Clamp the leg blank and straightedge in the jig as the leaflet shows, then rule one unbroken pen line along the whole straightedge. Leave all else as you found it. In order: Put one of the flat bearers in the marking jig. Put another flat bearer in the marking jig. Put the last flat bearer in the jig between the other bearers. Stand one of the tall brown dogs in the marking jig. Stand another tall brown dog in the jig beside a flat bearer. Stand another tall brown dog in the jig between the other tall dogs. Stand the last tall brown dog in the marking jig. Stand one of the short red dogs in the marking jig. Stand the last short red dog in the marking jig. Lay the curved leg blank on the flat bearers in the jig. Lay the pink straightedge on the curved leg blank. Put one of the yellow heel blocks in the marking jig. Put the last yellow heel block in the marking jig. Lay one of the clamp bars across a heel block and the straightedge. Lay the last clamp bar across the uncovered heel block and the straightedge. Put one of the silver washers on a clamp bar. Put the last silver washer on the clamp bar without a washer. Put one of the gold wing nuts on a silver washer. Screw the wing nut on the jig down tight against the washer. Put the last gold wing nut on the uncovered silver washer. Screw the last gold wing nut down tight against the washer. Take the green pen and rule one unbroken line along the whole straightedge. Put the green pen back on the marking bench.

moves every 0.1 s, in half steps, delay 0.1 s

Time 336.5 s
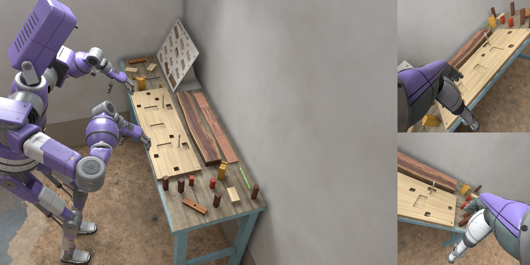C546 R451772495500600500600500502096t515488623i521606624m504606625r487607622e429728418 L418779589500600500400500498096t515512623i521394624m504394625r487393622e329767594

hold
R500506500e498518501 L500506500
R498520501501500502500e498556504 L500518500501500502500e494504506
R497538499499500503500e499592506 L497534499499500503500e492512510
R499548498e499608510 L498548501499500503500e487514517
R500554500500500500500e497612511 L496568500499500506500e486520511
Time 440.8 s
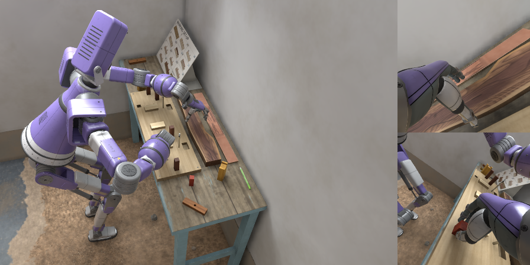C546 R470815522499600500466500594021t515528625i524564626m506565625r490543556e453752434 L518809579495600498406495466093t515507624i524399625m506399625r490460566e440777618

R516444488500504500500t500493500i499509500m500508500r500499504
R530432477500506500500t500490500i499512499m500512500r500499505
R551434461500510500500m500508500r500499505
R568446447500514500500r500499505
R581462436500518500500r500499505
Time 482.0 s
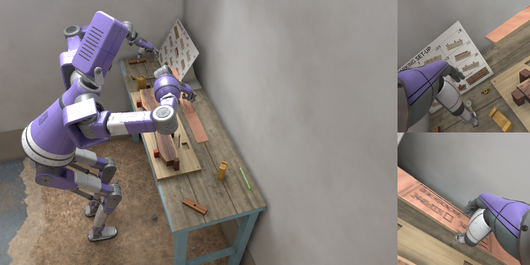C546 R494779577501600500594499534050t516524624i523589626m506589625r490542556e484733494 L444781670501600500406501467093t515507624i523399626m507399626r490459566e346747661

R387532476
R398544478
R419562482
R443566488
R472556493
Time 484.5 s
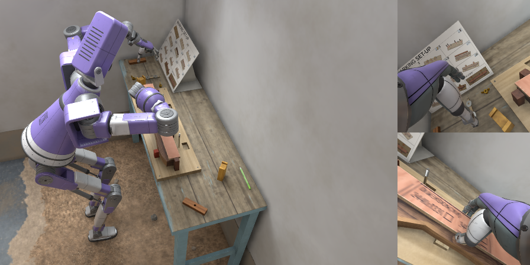C546 R468804572498600496594503534050t516524624i523589626m506589625r490542556e486743501 L443781670501600500406501467093t515507624i523399626m507399626r490459566e346747661

R503508501
R504508502
R503510501
R503510501
R500510500
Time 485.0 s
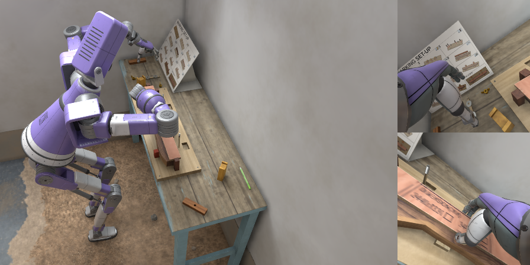C546 R469806572498600496594503534050t516524624i523589626m506589625r490542556e486745501 L443781670501600500406501467093t515507624i523399626m507399626r490459566e346747661

R500512500
R500498500
hold
hold
hold
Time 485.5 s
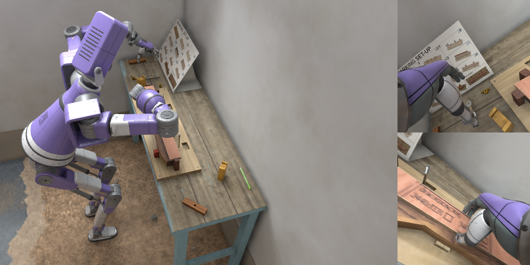C546 R469806572498600496594503534050t516524624i523589626m506589625r490542556e486745501 L444781670501600500406500467093t515507624i523399626m507399626r490459566e346747661

R500500500500500500500
hold
Rt502524492i499489500m500486498r500501499 Lt500496500i500502500m500502500
Rt501508498i500496500m500495500r500501500 Lt500491500i500508500m500508500
Rt500499500i500501500m500501500r500499500 Lt500489500i500511500m500511500
Rt500499500i500502500r500499501 Lt500495500i500504500m500504500
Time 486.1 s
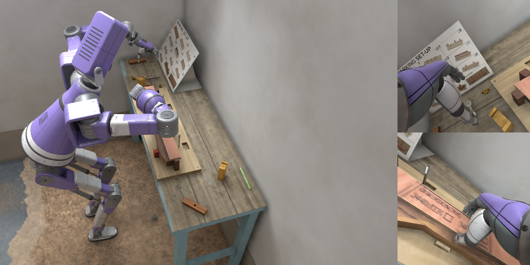C546 R469806572498600496594503534052t516522624i523589626m506589625r490543556e486745501 L443781670501600500406501467081t515501624i523406626m507404626r490459566e346747661

Rt500499500i500502500m500502500 Lt500497500i500503500m500504500
Rt500499500i500503500m500502500 Lt500493500i500502500m500503499
Rt500494500i500507500m500506500r500500501 Lt500499500i500501500m500502500
Rt499486500i500508500r500499505 Lt500495500i500502500m500502500
Rt499485500m500502500r500498506 Lt500502500i500501500m500501500
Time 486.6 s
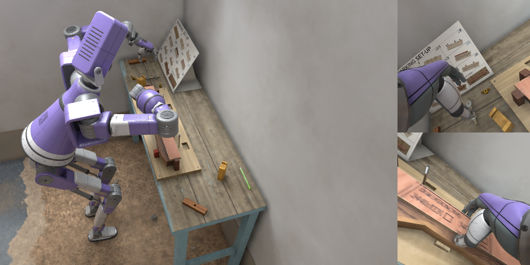C546 R469806572498600496594503534067t515514624i524598626m506595625r490542559e486745501 L443781670501600500406501467068t515493624i523410626m507410625r490459566e346747661

Ri500500499m500498500r500499506 Lt500502500
R499498498i500497499m500497500r500500504 L499502498i500499500
R501484497i500497499m500496500r500500503 L493510493500494500500m500499500
R507466493500498500500i500497500m500496500 L486520485500486500500
R522448482500492500500i500497500 L478532471500476500500
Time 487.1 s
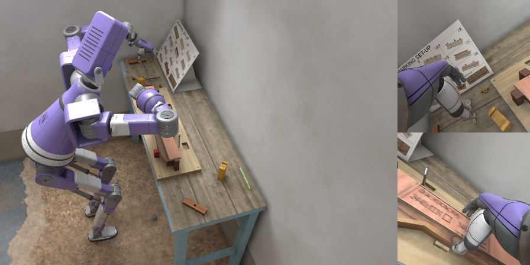C546 R470803571498600496594503535074t515504624i523596625m506591625r490540566e486743500 L442783668501600500407501462069t515495624i523411626m507411625r490459566e345747660

R538440467500488500500i500496500 L473542463500470500500
R559446447500484500500i500496500e491466393 L469548461500468500500
R575458435500478500500i500496500 L470546462498468501500
R583472428503476501500 L477536470498476501500
R585484424503474501500 L485524479500484500500
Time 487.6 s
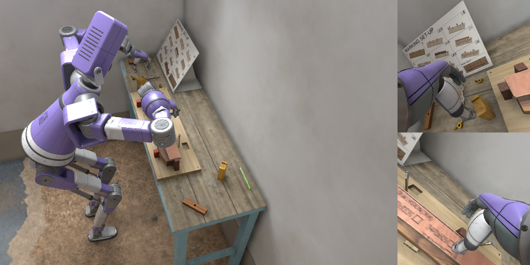C546 R485791558499600497587503549071t515504624i523590625m506590625r490540566e481738473 L435794659501600500420500440070t515495624i523410626m507410625r490459566e340746658

R585494424500474500500 L492512491500492500500
R588498425500474500500
R586500426502476499500e455512422
R586500426502474499500e460510438
R588500422502474499500e464508449
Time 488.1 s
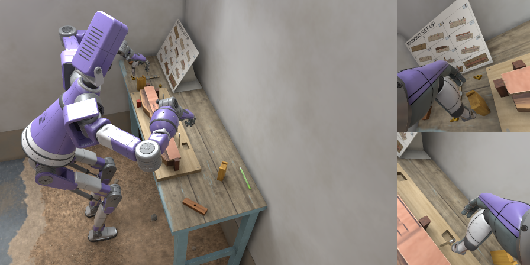C546 R507790539499600498574502567070t515504624i523589625m506590625r490540566e470742450 L434796658501600500422500437070t515495624i523410626m507410625r490459566e340746658

R587502423502474499500
R588498422501474497500
R584500427499474498500
R584502427500474500500
R588502425500474500500
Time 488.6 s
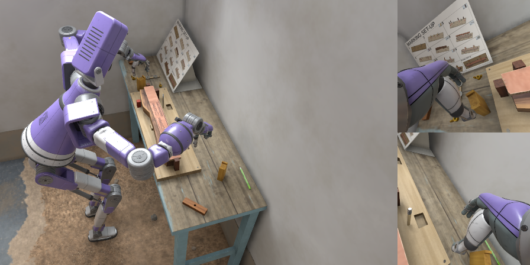C546 R529790519499600499557501582070t515504624i523589625m506590625r490540566e466745445 L434796658501600500422500437070t515495624i523410626m507410625r490459566e340746658

R585506424502474499500
R583508428501474497500e528504534
R579516433501478497500
R565518446499482498500
R544524461499488498500
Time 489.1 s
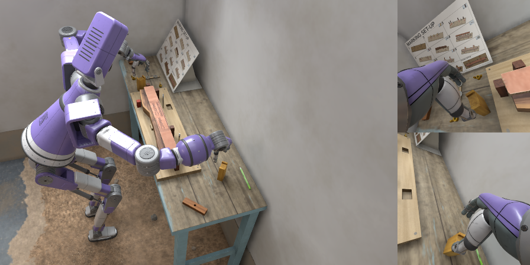C546 R549793502500600500539500592070t515504624i523589625m506590625r490540566e473748455 L434796658501600500422500437070t515495624i523410626m507410625r490459566e340747658

R526524477499492498500
R512514488
hold
hold
hold
L500514500501498502500t500496500i500504500m500505500
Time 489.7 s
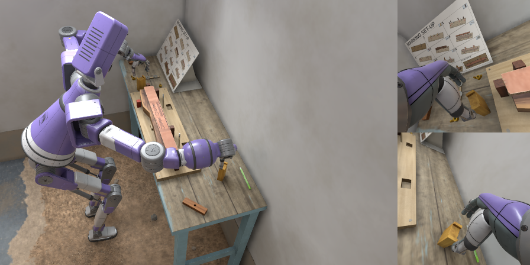C546 R552796499500600500535500594070t515504624i523589625m506590625r490540566e475749458 L434796658501600500422500437070t515495624i523410626m507410625r490459566e340747658

L500530500501496502500
R500502500 L499544498i500504500
L499548498500498500500t500496500i500501500m500502500
L498542501t500487499i500505499m500506499r500500498
L500532500t500498500i500501500m500502500r500501500
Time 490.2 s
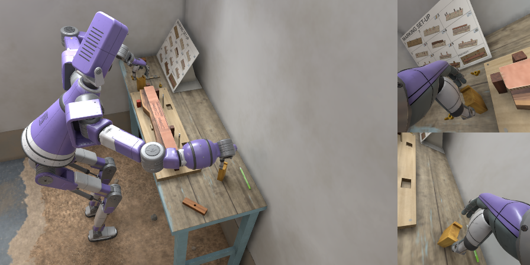C546 R552796498500600500536500593070t515504624i523589625m506590625r490540566e475749458 L434805658500600500424500436055t515487624i523416625m507417625r490459565e341747659

L500518500t500504500m500498500r500500501
hold
hold
hold
Lt500497500i500502500m500503500
Lt500494500i500504500m500505500
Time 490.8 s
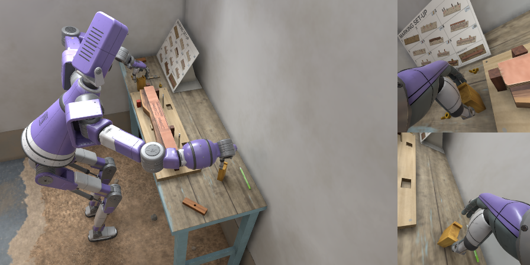C546 R552796498500600500536500593070t515504624i523589625m506590625r490540566e475749458 L434808658500600500424500436059t515490624i523416626m507416625r490460566e342747659

Li500504500
Lt500496500i500504500m500505500
Lt500496500i500505500m500505500
Lt500496500i500505500m500505500
Lt500501500i500505500m500499500
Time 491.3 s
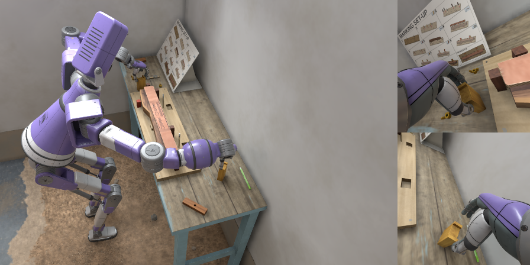C546 R552796498500600500536500593070t515504624i523589625m506590625r490540566e475749458 L434808658500600500424500436046t515484624i523423626m507423625r490460566e342747659

Lt500497500i500502500m500501500
Lt501487498i500505499m500505499r500500498
Lt501478496i499509498m499510498r500500497
L500498500t502477495i499511498m499511497r500500497
L500482500t502476495i499513498m500512497r500500497
L500462500m500512497r500500497
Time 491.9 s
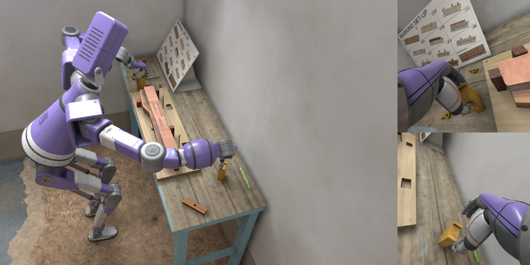C546 R552796499500600500536500593070t515504624i523589625m506590625r490540566e475749458 L434807658500600500424500436043t515482624i523424625m506424625r490459563e341747659

L500436500r500500497
L502416499r500500497
L505398497500504500500
L509390495500508500500r500499497
L513388490498516501500
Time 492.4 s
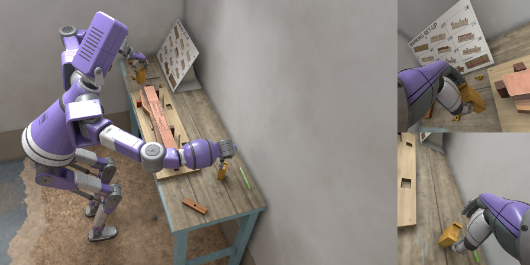C546 R552796498500600500536500593070t515504624i523589625m506590625r490540566e475749458 L434788658500600500423500437042t515482624i524425626m506425625r490459559e341746659

L518388484500522500500
L526404477500530500500r500499499
L532426471501536502500
L535452469500540500500
L533472470500540500500
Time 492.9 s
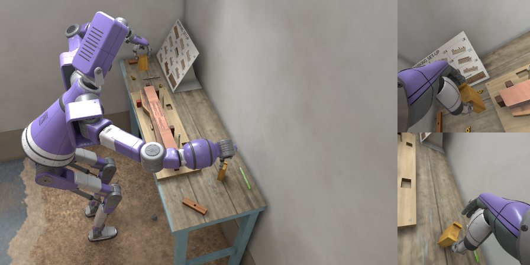C546 R552796498500600500536500593070t515504624i523589625m506590625r490540566e475749458 L440763652499600501409500458042t515482624i524425626m506425625r490458556e353745663

L532488471500540500500
L533496470500540500500e529496506
L535500469500540500500e529494506
L535500469500538500500e531496505
L533500470500538500500e535498504
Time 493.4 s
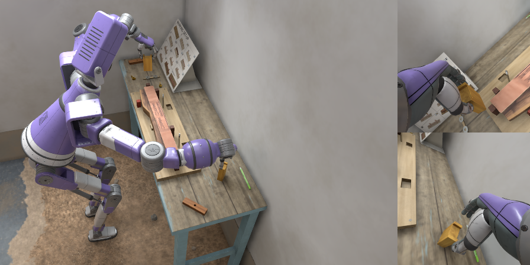C546 R552796498500600500536500593070t515504624i523589625m506590625r490540566e475749458 L449761644499600501400500493042t515482624i524425626m506425625r490458556e362744665

L533500470499540498500e535500504
L532500468499540498500e537500503
L532500468500540500500e543500504
L533500470500540500500e547498500
L535500469500540500500e548498501
